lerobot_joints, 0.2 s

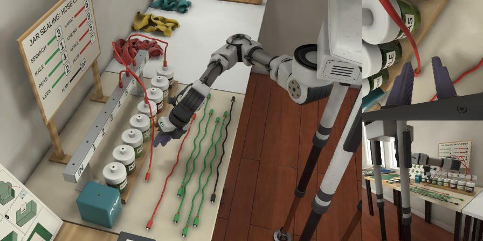R joints 51 80 -96 131 52 -78 126, 692 126 908, 47 15 -87, -58 -69 -44, 26. Torso joints 683. Base. Camera 381 1006 1896, 19 -70 -69, -97 -26 0
{"j1.pos": 51.5, "j2.pos": 80.3, "j3.pos": -96.3, "j4.pos": 130.8, "j5.pos": 51.8, "j6.pos": -78.0, "j7.pos": 125.6, "grip.pos": 24, "t1.pos": 682.6, "forward.pos": 0.0, "left.pos": 0.0, "turn_left.pos": 0.0}

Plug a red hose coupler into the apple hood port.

{"j1.pos": 42.1, "j2.pos": 74.8, "j3.pos": -95.5, "j4.pos": 126.8, "j5.pos": 48.4, "j6.pos": -84.8, "j7.pos": 142.6, "grip.pos": 24, "t1.pos": 682.7, "forward.pos": 0.0, "left.pos": 0.0, "turn_left.pos": 0.0}
